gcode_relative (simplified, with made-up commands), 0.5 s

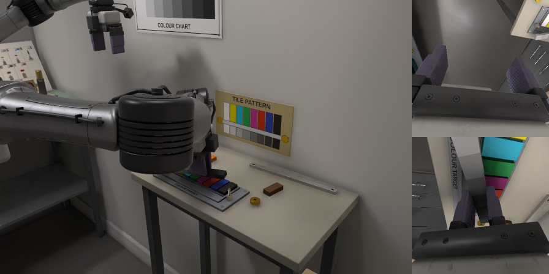R 437 -400 64, 10 -1 -99, 94 34 9, 21. L 449 -12 331, 0 0 -100, 0 -100 0, 94. Base. Camera -92 -922 464, 67 63 -39, 68 -73 -3

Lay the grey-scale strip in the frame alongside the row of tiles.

T1 G91 G1 X-16.1 Y-13.3 Z-22.9 A1.8 B-0.7 C-16.5 S10.6
